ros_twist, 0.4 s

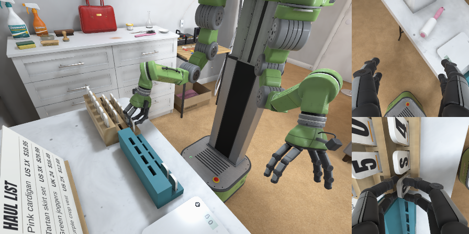R 577 -133 56, 32 -3 -95, -94 10 -33, 9, tips 18 -32 147, 18 -7 134, -18 -7 134, -18 -31 147. L 421 490 187, 37 31 -88, 74 -67 8, 126, tips 18 74 147, 18 -74 147, -18 -74 147, -18 74 147. Base. Camera 895 496 611, -54 -59 -60, -77 64 6

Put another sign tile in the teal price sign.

right_twist: {linear: {x: 0.000, y: 0.000, z: 0.000}, angular: {x: 0.00, y: 0.00, z: 0.00}}
right_gripper: {position: 0.004}
right_thumb: {thumb_x: 0.000, thumb_y: 0.011, thumb_z: 0.004}
right_index: {index_x: 0.000, index_y: -0.002, index_z: -0.003}
right_middle: {middle_x: 0.000, middle_y: -0.007, middle_z: -0.003}
right_ring: {ring_x: 0.000, ring_y: 0.005, ring_z: 0.003}
left_twist: {linear: {x: 0.000, y: 0.000, z: 0.000}, angular: {x: 0.00, y: 0.00, z: 0.00}}
left_gripper: {position: 0.126}
left_thumb: {thumb_x: 0.000, thumb_y: 0.000, thumb_z: 0.000}
left_index: {index_x: 0.000, index_y: 0.000, index_z: 0.000}
left_middle: {middle_x: 0.000, middle_y: 0.000, middle_z: 0.000}
left_ring: {ring_x: 0.000, ring_y: 0.000, ring_z: 0.000}
cmd_vel: {linear: {x: 0.000, y: 0.000}, angular: {z: 0.000}}
